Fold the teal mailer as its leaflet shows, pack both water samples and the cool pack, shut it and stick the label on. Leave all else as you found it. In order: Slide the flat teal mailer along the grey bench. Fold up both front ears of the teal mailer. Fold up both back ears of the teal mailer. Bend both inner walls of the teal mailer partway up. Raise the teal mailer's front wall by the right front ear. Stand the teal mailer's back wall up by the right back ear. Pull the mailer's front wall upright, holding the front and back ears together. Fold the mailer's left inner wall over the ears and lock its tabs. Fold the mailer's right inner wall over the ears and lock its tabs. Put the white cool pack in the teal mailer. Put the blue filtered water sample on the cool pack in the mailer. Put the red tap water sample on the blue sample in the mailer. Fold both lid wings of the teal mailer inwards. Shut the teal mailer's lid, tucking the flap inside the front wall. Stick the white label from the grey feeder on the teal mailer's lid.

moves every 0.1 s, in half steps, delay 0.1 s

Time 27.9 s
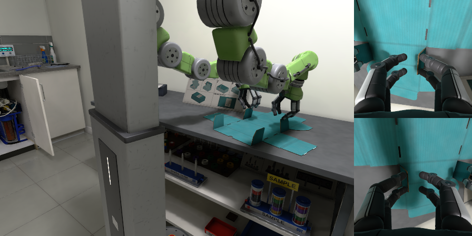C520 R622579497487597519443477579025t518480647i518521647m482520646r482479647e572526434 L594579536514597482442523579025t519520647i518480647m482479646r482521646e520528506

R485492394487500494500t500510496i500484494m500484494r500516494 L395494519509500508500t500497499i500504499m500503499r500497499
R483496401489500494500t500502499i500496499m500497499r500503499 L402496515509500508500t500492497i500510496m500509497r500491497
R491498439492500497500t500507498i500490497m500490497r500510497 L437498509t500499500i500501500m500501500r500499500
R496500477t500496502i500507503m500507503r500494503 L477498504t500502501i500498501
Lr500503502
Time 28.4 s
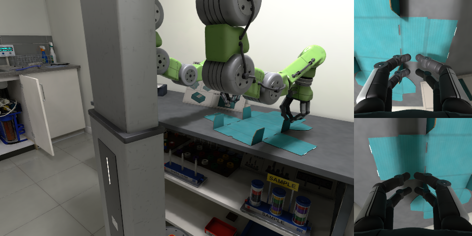C520 R620576472493599511442487580004t518489644i518508644m482509644r482491644e564531421 L570576541509599490442513580009t519513646i518488645m482487645r482514645e506534502

hold
Rt500498501
hold
R495494495 L495498495
L494498497
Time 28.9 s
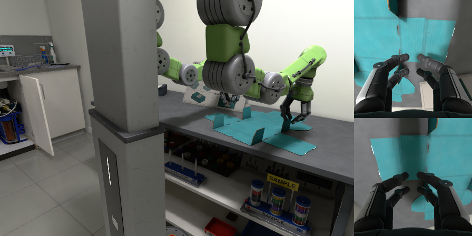C520 R620576473493599510442488580016t518484646i518516647m482516646r482485646e564531421 L570576541508599489442513580016t519516647i518484647m482485646r482516647e506534502

L496498497
hold
hold
hold
R509504463502500500500 L469504523
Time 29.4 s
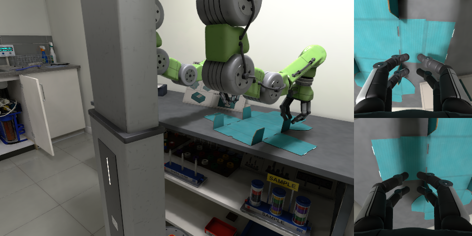C520 R620576472493599510442488580016t518484646i518516647m482516646r482485646e564531421 L570576541508599490442513580016t519516647i518484647m482485646r482516647e505534502

R523510427 L439510546498500500500
R530512414504500501500 L427512554496500497500
R530516414504500503500 L427518554
R526536423 L436536549498500498500
R521556439502500502500 L448556539
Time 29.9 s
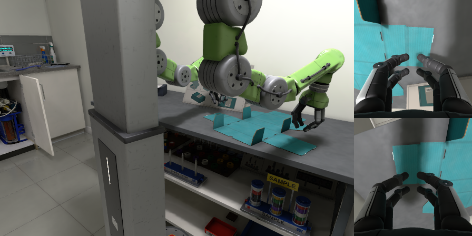C520 R626579455491599513442485580016t518484646i518516647m482516646r482485646e564533413 L556579552509599488442515580016t519516647i518484647m482484646r482516647e498536505

R512566466 L471564523498500500500
R504562487502500500500 L488562508496500497500
R501550496502500500500 L496550501
R496536499502500500500 L499536496498500498500
R493518505502500500500 L502518490
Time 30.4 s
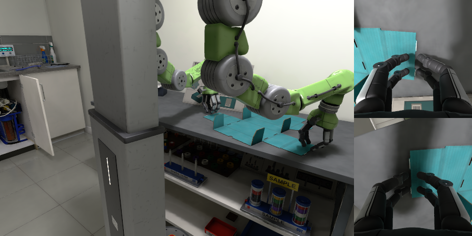C520 R629595447489598515442482580016t518484646i518516647m482516646r482484646e564539409 L549595558511598485443519580016t519516647i518484647m482484646r482516647e494541507

R490504510 L506504487
R488502512 L509504485
R490502512 L509504485
Rt500499501
R495498505 L501502492
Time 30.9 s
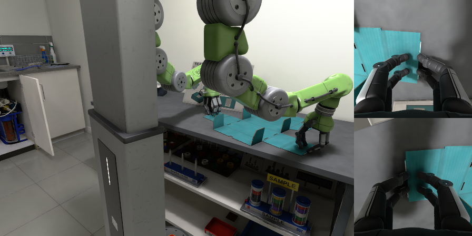C520 R627597449489598515442482580016t518484646i518516647m482516646r482483647e563540410 L550597556511598485443519580016t519516647i518484647m482484646r482517647e495542506

R495496503 L501498492
R495492503 L501492492
R495486503t500501500r500503499 L501486494r500497499
R496478501 L501480494r500496499
R496472501r500505499 L501472494
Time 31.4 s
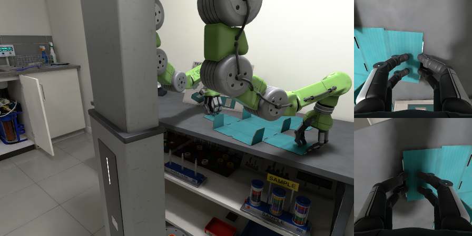C520 R627595450489598515442481580017t518483647i518516647m482516646r482481647e563540410 L551596555511598485443519580016t519516647i518484647m482484646r482519648e495542505

R493466505t500501499r500506498 L501466492r500494498
R490466508r500507498 L506464489r500493498
R488466512 L509466483t500499499
R485468518r500509497 L512470480r500491497
R482472521t500502499 L514472476t500498499r500490497
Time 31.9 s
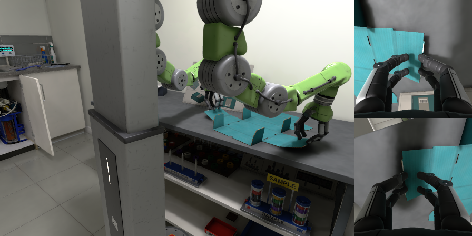C520 R626587451490598515442482580017t518483647i518516647m482516646r482480648e562537410 L552587553511598485442519580017t519518647i518484647m482484646r482521648e495540505

R482476523r500511497 L517474475r500489496
R479478525t500502500r500511497 L518478471r500487496
R477482528t500500501r500512496 L520482469r500486496
R474484532r500513496 L517488473496500499500t500504500i500496500m500496500r500490496
R470472539t500499500 L493490505492500497500t500509500i500493500m500493500r500495497
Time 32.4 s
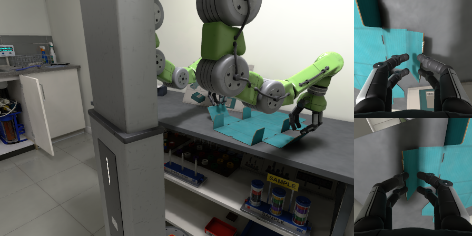C520 R621579458490598515442482580014t518485646i518516647m482516646r482482647e561535413 L557579547511598486442518580015t519515646i518484647m482484646r482519646e497537503

R467458547498500500500r500504499 L467494545489500494500t500509501r500502499
R452468562496500497500r500495502 L454522561488500490500t500504500r500509502
R437494578495500495500r500493502 L456560553486500489500r500509502
R434510585493500495500r500494502 L475574528r500507502
R436512586493500495500 L495570505498500498500
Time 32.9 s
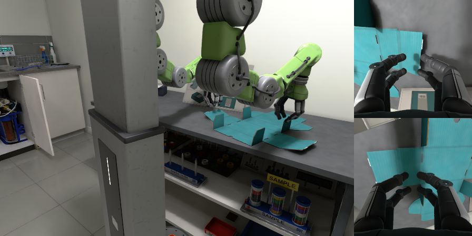C520 R610574473492599512442485580016t518484646i518516647m482516646r482487646e557534419 L550585556517595476444530577030t519523646i518478647m482478646r482519645e494538510

R438514582493500495500e484496546 L503544494
R439518580493500495500
R447538568493500495500
R458562551493500495500
R476580530495500495500
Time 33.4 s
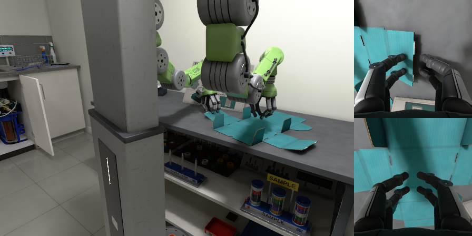C520 R594580495497600503442496581016t518484646i518516647m482516646r482484646e553534431 L549595557518595475444531577030t519523646i518477647m482478646r482523646e493541510

R492586509499500496500
R498574498500500498500
R501552496
R499532494 L499498496
R499532492i500501500
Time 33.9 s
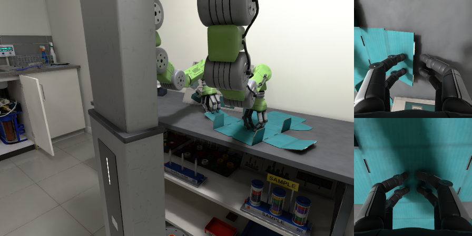C520 R591597500500600500442500581015t519484646i518514646m482515646r482484646e551539434 L549595557518595475444531577030t519523646i518477647m482478646r482523646e493541510

Rt500503500i500495499m500495499r500505499
Rt500507498i500489497m500489496r500511496
Rt500511496i500484494m500483493r500517493
Rm500487495
Rt500506500i500494498m500494498r500506498 L504500503
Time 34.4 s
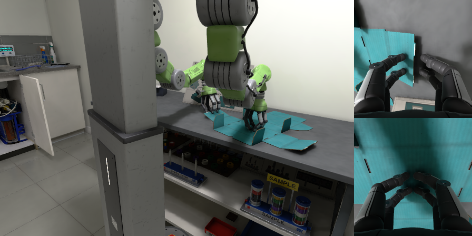C520 R591598500501600499442501581000t519491642i518504642m482506642r482494642e551539434 L549595557518595475444531577030t519523646i518477647m482478646r482523646e494541510

Rt500501502i500500501m500498500r500502500 L504502503
Rt500499502i500502501m500500501r500500501 L504502503
Rt500498503i500505502m500502502r500498502
Rt500497503i500506502m500504502r500496502
Rt500496504i500507503m500505503r500495503
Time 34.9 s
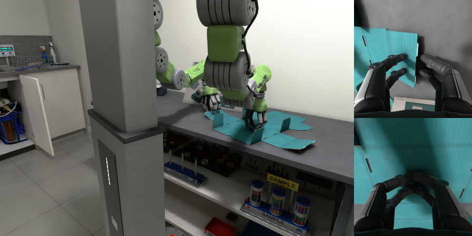C520 R591598500501600500441500581000t519491642i518505642m482506643r482494643e551539434 L550595557518595475444531577030t519523646i518477647m482478646r482523646e494540510

Ri500507503m500506503r500494503
Rt499495504i500507503m500507503r500493503
Rt499494503i500507503 L512502488502502502500
L527502472506502503500
Ri500507503m500507503 L536502460507502505500
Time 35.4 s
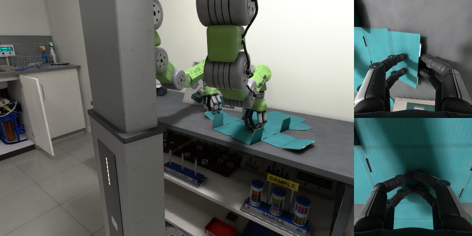C520 R591598500501600500442500581001t519491643i518508643m482508644r482492644e551539434 L551595556517596476444530578030t519523646i518477647m482478646r482523646e495541510

Rr500494503 L540502450507500505500
L538500450507500505500
L533500455
L524496470502500500500
L514492480r500499500
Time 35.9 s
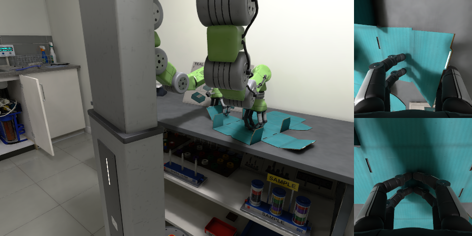C520 R591598500501600500442500581002t519490643i518508643m482508644r482491644e551539434 L561595544514597482443522579031t519524646i518477647m482478646r482525647e497543502

L511480484t500496500i500506499m500505499r500494499
L513464484t500491498i500511497m500510497r500489497
L516454481500500502500t500489497i500514496m500513496r500485496
L519452475502500502500t500493497i500507497m500506498r500490497
L522456467502500502500t500496499i500502500m500502500r500495499
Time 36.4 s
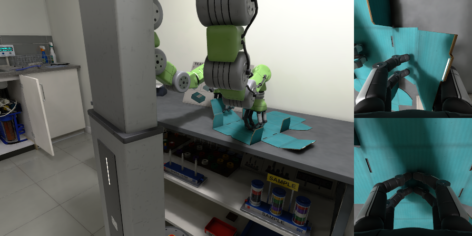C520 R591598500501600500442500581002t519490643i518508643m482508644r482491644e551539434 L563587540513598483443521579014t519518645i518488644m482488643r482518645e499541501

L525460464502500502500t500500501i500497502m500498502r500500501
L529466463503500505500t500501501i500496502m500497502r500501501
L532472461505500505500m500497502r500501501
L516474479506502503500i500498501
R498524489 L497476506t500500501i500498501m500498501r500500501
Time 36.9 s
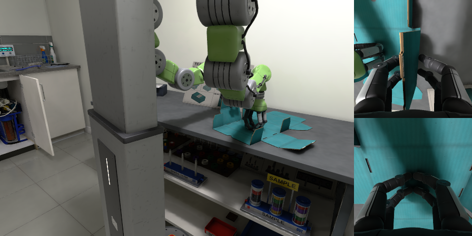C520 R591598500501600500442500581002t519490643i518508643m482508644r482491644e551539434 L570577530510599487443516580017t519519646i518486645m482485645r482519646e503538497

R498492489 L478468533
R500450490502500502500t500494503i500507503 L465454548m500498500
R514422478508500503500t500496501i500505501m500505501r500495501 L468438541502500502500t500503500i500494501m500494501r500502500
R526422456511500506500t500495501i500506501m500506501r500494501 L480428519505500505500t500498499i500501500m500501500r500498499
R543450431511500508500t500493500i500508500m500508500r500492500 L506452477507500505500t500494498i500507498m500507498r500492497
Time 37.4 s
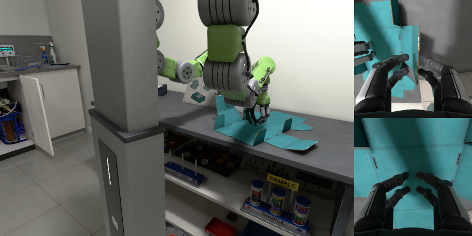C520 R593587497498600503442496581015t518484646i518515646m482515646r482485646e551538432 L564565540509599488443515581022t519520647i518482646m482482646r482520647e502531501

R558478415510500510500t500494500m500507500r500493500 L536486437507500505500t500488497i500516495m500516495r500484495
R567496409512500510500t500496500 L552506418505500505500t500484494i500523490m500523490r500477490
R567500409510500510500 L556510415504500503500t500503502i500496502m500497502r500504502
R566498408511500508500 L554518414504500503500t500507503i500488504m500490504r500509504
R563498410511500508500 L547528419504500503500i500488505
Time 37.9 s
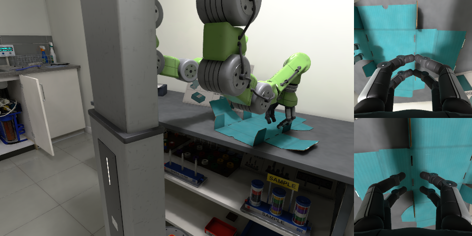C520 R609582475489598515443482580029t518477646i518522646m482523647r482478647e556538419 L575563522505600494442508581002t519511645i518494643m482492644r482509644e507528494

R561498410511500508500 L534552437504500503500
R561498411511502508500 L522578459504500503500
R557514419507502505500e534486472 L512594480504500503500i500499500
R549534432506500503500 L503598492504500501500
R528552458 L498594498504500501500
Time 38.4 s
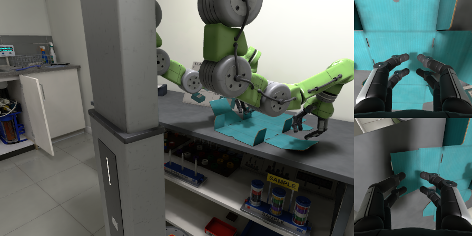C520 R625584452482595525445470578029t518477646i518523646m482523647r482477647e564537410 L583582509500600498442502581016t519516646i518484647m482485646r482515646e512539488

R509560485500500500500 L498588500504500501500
R496546499 L496572501
L496552501
R485502516496500497500 L494538501
R475504538493500495500 Lm500498501r500501501
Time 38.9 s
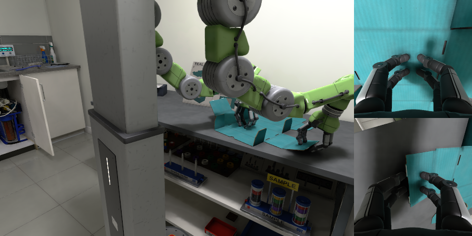C520 R627594448482595526445469577029t518477646i518523646m482523647r482477647e566539408 L583597509501600501442500581015t519516646i518485645m482485646r482515646e510545487

R470506552493500495500
R468504555493500495500 Lt499500502i500498502
R468502553492500497500 Lm500497502r500501502
R471502548494500497500
R479498535 Li500497502r500502502
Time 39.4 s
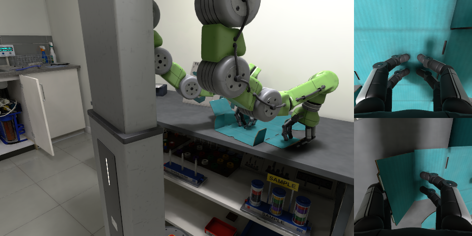C520 R618595460487597519443477579031t518476646i518523646m482523647r482477647e560541412 L583597509500600501442500581015t519516646i518485646m482486646r482515646e511545487

R486494522 Lt499501502i500497502m500496502
R491480519t500504499i500498500m500497499r500505499
R490466521t500509498i500492498m500492498r500512497 Li500496503m500495502
R487456526500500502500t500514496i500486495m500485495r500519494 Lr500502502
R482454531498500500500t500517495i500484494m500484494r500523493 Lm500494502
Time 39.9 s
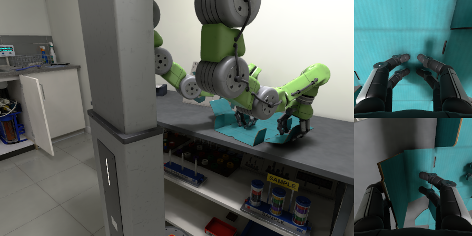C520 R615588465488598518443479580029t518474647i518518645m482518645r482474647e559540414 L584597509500600501442499581014t519516646i518486646m482486646r482516646e511544487

R477460536498500500500t500512496i500491497m500491497r500517495 Li500495503r500502502
R474466542496500499500t500505500i500499501m500499501r500507500 Li500494503
R476470544494500499500i500503503m500503503 Lt498500502m500494502
R476472544494500497500t500498502i500505503m500504503r500499502 Lt498501502
R489476525r500500501 Li500494503r500504502
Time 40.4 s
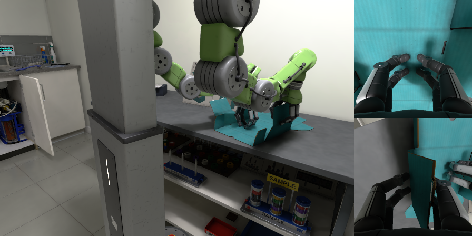C520 R608578474491599514443483581008t518486645i518509643m482509643r482488645e557537418 L583597509500600500442500581014t519515647i518485647m482484647r482515647e511544487

R509478497i500503502m500502502r500500501 Li500494502r500504501
R528470470498500502500t500499501m500502501r500500501 Lr500505501
R539456452i500502501m500502501r500499500
R534444459498500500500 Lt498502501i500493502r500505501
R520436477494500497500
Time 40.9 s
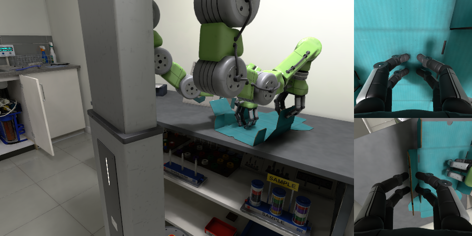C520 R612567468492599513443485581013t518484646i518513646m482513646r482486646e559531418 L583597509500600500442500581014t519515647i518485647m482484647r482515647e511544487

R487458483494500491500m500501500 Lt498503501
R449492480497500483500i500502501m500503501r500499501
R427510475500500480500t500499501i500503501m500504501r500498501 Li500492503r500504502
R422512472502500480500 L492538501
R421516473502502480500
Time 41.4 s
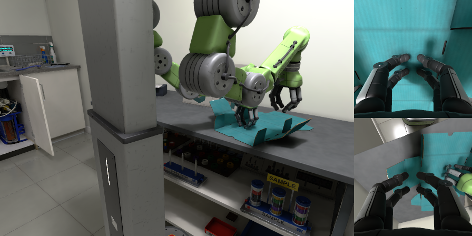C520 R602561462506599511442494581016t518483647i518516646m482516646r482484647e548530412 L583597509501600500442500581014t518516646i518485646m482484646r482516646e511545487

R425516476501502482500r500499500 Lt498503502i500491503
R450512483500500488500
R483508495
Lm500494502
Li500490503
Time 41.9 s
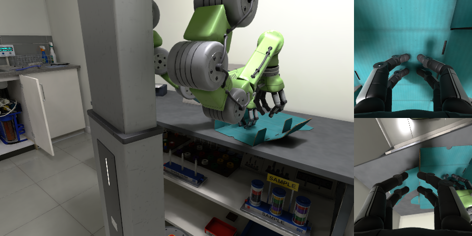C520 R588563457518598513442500582018t518483647i518516647m482517647r482483647e532539400 L583597509501600501442500581014t518515646i518485646m482484646r482516646e511545487

Lt498503503i500490504m500494503
hold
Lt499504503
R507506505 Li500490503
R511508508
Li500489503m500494502
Lt499505502
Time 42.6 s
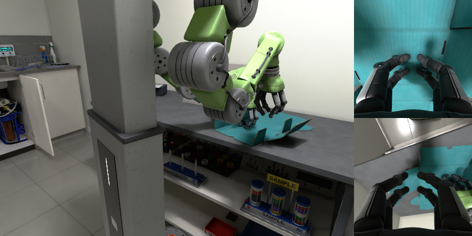C520 R589563457517598512442500581018t518483647i518516647m482517647r482483647e533539400 L583597509500600500442500581014t518515647i518485647m482484647r482516647e511544487

hold
hold
R489524506508500489500
R474546511514500478500 Lt499506502i500488503
R469556513517498475500
R475560512519498475500 Lm500493502
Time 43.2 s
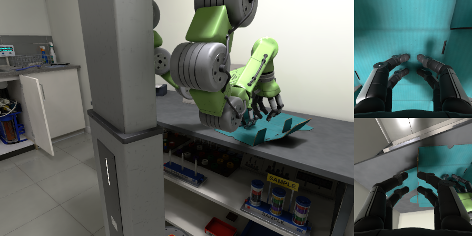C520 R586568459525595517442500581018t518483647i518517647m482517647r482483647e528545395 L583597509501600501442500581014t518515646i518485646m482484647r482516647e511545487

R490556512521500475500
R502550513521500475500 Li500488504
R508542512519498475500
R511532508518498477500 Lt499506503
R509518506511498486500
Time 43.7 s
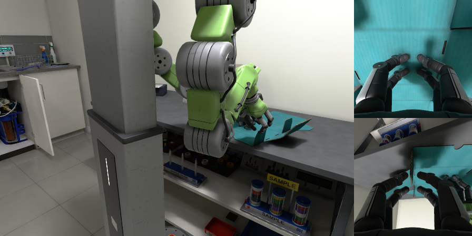C520 R583581462547582534441500581018t518483647i518517647m482517647r482483647e518553377 L583597509501600501442500581015t518515646i518485646m482484646r482516646e511545487

R506508503503500494500 Lt499507503
R506504503 Li500487504r500503502
Rt500504500i500497500m500497500r500503500
Rt500506500i500495500m500495500r500505500
Rt500506500i500495500m500495500r500505500
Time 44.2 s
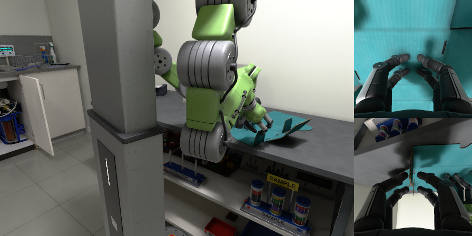C520 R584583462552576538441500581017t518484647i518516647m482516647r482484647e516552373 L583597509501600501442500581015t518515646i518484646m482484646r482516646e511545487

Rt500506500i500495500m500495500r500505500
Rt500506500i500495500m500495500r500505500
Rt500506500i500495500m500495500r500505500 Lt499508503
Ri500495500m500495500r500505500
Rt500502499i500498499m500499499r500501499 Lm500493503
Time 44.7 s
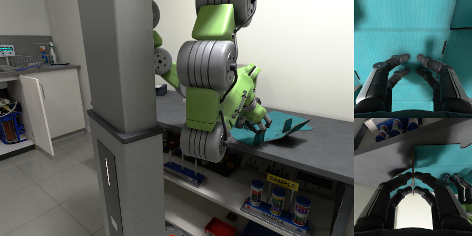C520 R584583462552576538441500581001t518493647i518510647m482509647r482491647e516552373 L583597509501600501442500581015t518515646i518484646m482484646r482516647e511545487

Rt500508495i500488494m500490495r500510495 Li500486505
Rt500515492i500479489m500481490r500518490
Rt500519489i500473484m500476486r500524486
R505500505t500518490i500474485
R512494510497500504500
R521488518495500507500 Lr500502502
R530486526492500511500 Li500485504m500492502
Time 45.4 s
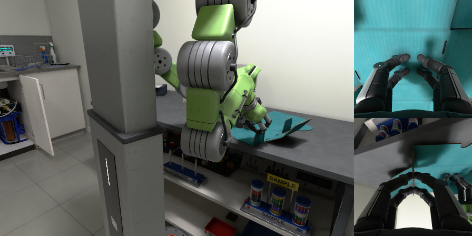C520 R585582463551578537441500581000t518495646i518508646m482505645r482495645e517553377 L583597509501600500442500581015t518516646i518485647m482485647r482517647e511545487

R537486531492500513500
R542490538492500513500
R545494541490500512500
R547502541489500514500 Li500484504
R549508542489500514500
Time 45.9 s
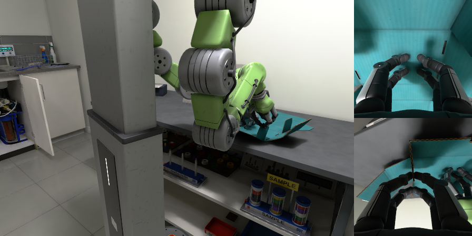C520 R594579471541586530441500581000t519495646i518508646m482505645r482495645e529554396 L583597509501600501442500581015t518516646i518485647m482483647r482516647e511545487

R548516539490500512500 Lr500502501
R544522538490500512500 Lm500494502
R538528535492500513500 Lt500507502
R533530530492500511500
R521520518495500507500
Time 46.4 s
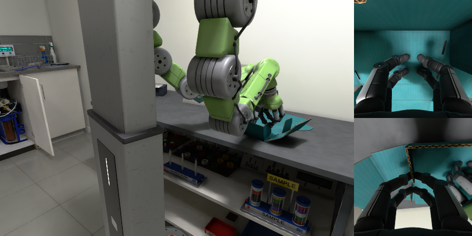C520 R603583478531593522441500581000t518495646i518508646m482505645r482495645e539551409 L583597509501600500442500581015t518515646i518485646m482483647r482516647e511545487

Lm500494502
R507504505 Li500483505
Lm500495502
Rt500513493i500480490m500483491r500517491 Lr500501502
Rt500505498i500493497m500494497r500506497
Rt500499500i500501500m500501500r500499500
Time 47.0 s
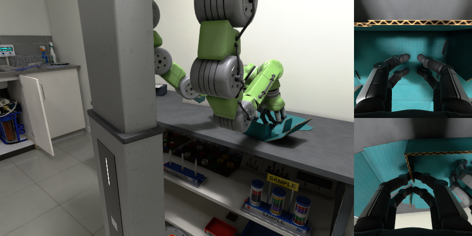C520 R605585480527594520441500580000t518494646i518508646m482505645r482494645e542550412 L583597509501600500442501581015t518516646i518485646m482483647r482517647e511545487

Rt500499500m500501500r500499500 Li500482505
Rt500499500i500502500m500501500r500499500
Rt500498500i500502500m500502500r500498500
Rt500494500i500506500m500506500r500494500
Rt500491500i500507500m500508500r500492500 Lt500506503m500496502r500500502
Rm500508501r500493501
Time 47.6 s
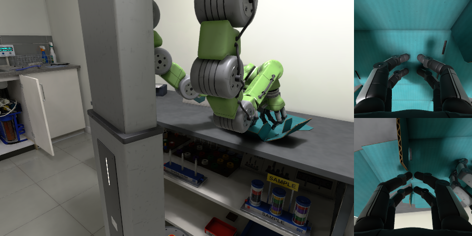C520 R605585481528594520441500580005t518490647i518511646m482509646r482491646e542551412 L583597509501600500442501581015t518516646i518485646m482483647r482516647e511545487

hold
R505498505 Li500482504r500501501
R516470511r500499500 Lm500497501
R535446523500500502500r500499500
R560462539497500504500 Li500482504
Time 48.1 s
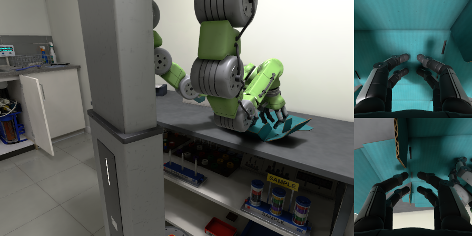C520 R606582481528594520441500580018t518483647i518517646m482516646r482484646e543550413 L583597509501600500442500581015t518515647i518484647m482483647r482516647e511545487

R583488556497500506500
R592504562497500506500 Lm500498501
R593510560495500505500
R585520556495498505500
R576530550497498504500 Lt499507502
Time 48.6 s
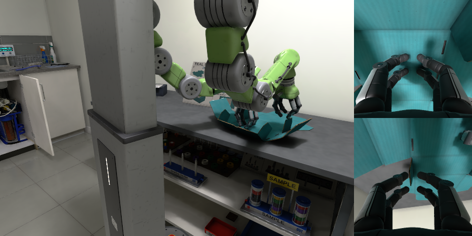C520 R627578495523596517441500580018t518483647i518517646m482516646r482483646e561538430 L583597509501600500442500581016t519515647i518484647m482483647r482516647e511545487

R549544531499500504500 Lm500499501
R522548514499500504500
R507534505 Lr500501501
R504514503500500500500
Lm500499501
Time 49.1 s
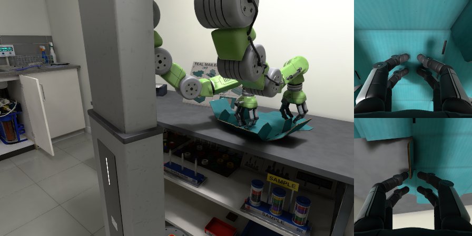C520 R637586502520597515440500580018t518483647i518517646m482516647r482483646e571531438 L584597509501600500442500581016t518516646i518484646m482483647r482516647e511545487

Rt500503500i500498500m500497500r500502500
Rt500505500i500496500m500495500r500505500
Rt500505500i500496500 Li500482505r500500501
Rt500505500i500495500m500495500r500505500 Lm500500501
Rt500505500i500495500m500495500r500505500
Rt500505500i500495500m500495500r500505500
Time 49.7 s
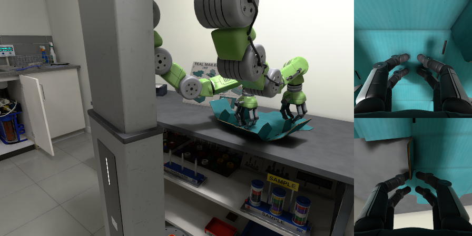C520 R637587502520597515440500580007t518489647i518512646m482511647r482489647e571531438 L584597509501600500442501581016t518516646i518484646m482483647r482517647e511545487

Rt500505500i500495500m500495500r500505500
Rt500504500i500495500m500495500r500505500
Rt500505498i500493497m500493497r500507497
Rt500515492i500478488m500479488r500521488
Rt500524484i500466477m500467477r500533477 Lt499506502
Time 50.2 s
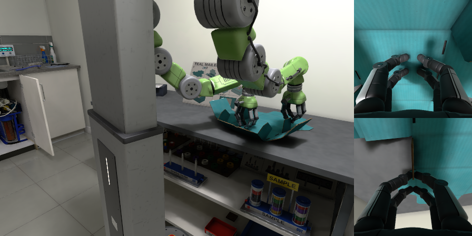C520 R637587502520597515440500580000t518494647i518509647m482506647r482494647e571531438 L584597509501600500442501581016t518516646i518484646m482483647r482517647e511545487

Rt500526483i500464474m500465474r500535475 Lr500499501
Rt500526483i500463474m500465474r500535475 Lm500501501
Rt500525484m500465475
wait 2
R495494495503500496500 Lt499505502
R484486489506500491500
